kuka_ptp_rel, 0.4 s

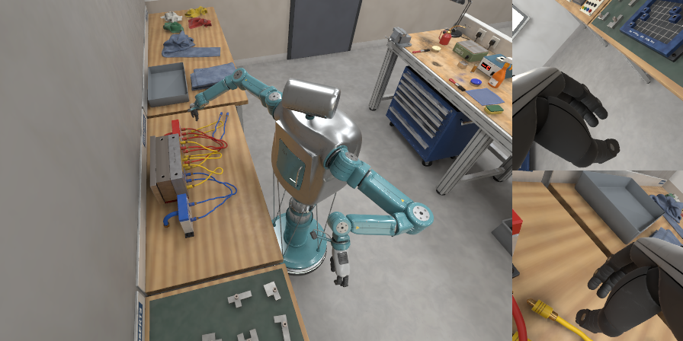R joints 78 91 -108 67 59 -45 95, 300 -786 110, 10 -1 -99, -1 -100 1, 28, tips 15 25 124, 21 68 125, 4 68 125. L joints 118 111 -114 140 47 -101 95, 274 506 237, 0 0 -100, -34 -94 0, 28, tips 15 -25 124, 21 -69 125, 4 -69 125. Torso joints 403. Base. Camera 712 700 1305, -32 -56 -76, -85 52 -2

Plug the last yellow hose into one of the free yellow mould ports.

R: PTP_REL {A1 -4.54, A2 -6.34, A3 -2.64, A4 -6.95, A5 2.76, A6 5.83, A7 1.87}
R: GRIP(27.7)
L: GRIP(28.3)
